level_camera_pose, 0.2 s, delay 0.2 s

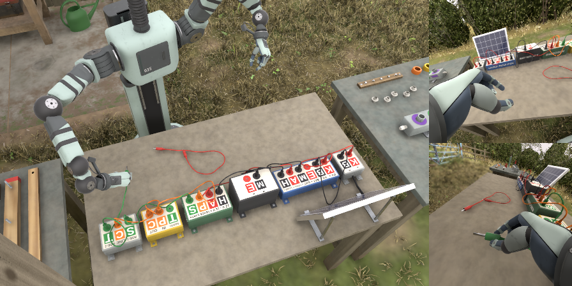R -358 1162 676, 0 82 58, 100 -2 2, 4, tips 11 27 105, 14 50 106, 6 38 53, -9 36 47. L 175 984 1124, -42 84 -35, -64 0 77, 14, tips 13 -21 104, 13 -58 105, 5 -37 62, -8 -34 56. Base. Camera 1238, 0 81 58, 100 0 0
R411790419500582558600498502004t500500500i500500500m500500500r500500500 L544746531458584465436500577014t500500500i500500500m500500500r500500500 B500500500

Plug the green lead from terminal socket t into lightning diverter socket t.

R418779415502595531600496506000t503514496i502483494m500500499
